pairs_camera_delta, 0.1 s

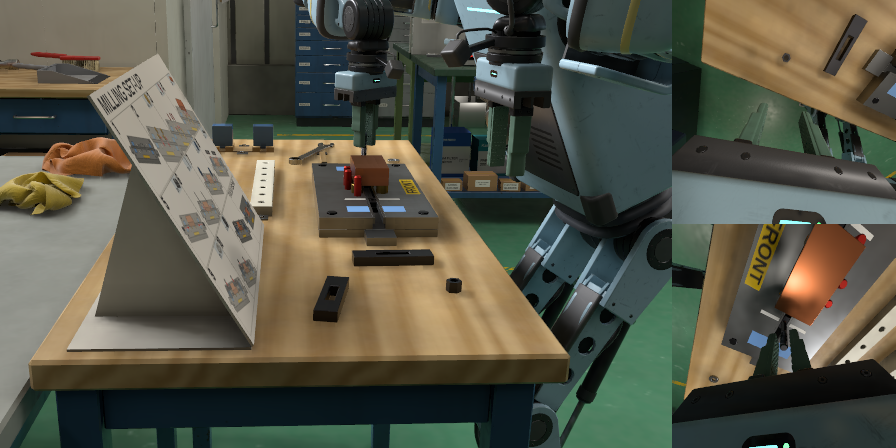R 51 -151 1417, -2 95 30, -71 20 -67, 18. L 208 -77 976, -2 96 29, -24 -29 93, 44. Base. Camera 375, 2 -95 -30

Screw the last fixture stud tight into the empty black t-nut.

R: position x=+0 y=-3 z=-1 | L: position x=+0 y=+0 z=+0 | base forward=+0 left=+0 turn_left=+0.0
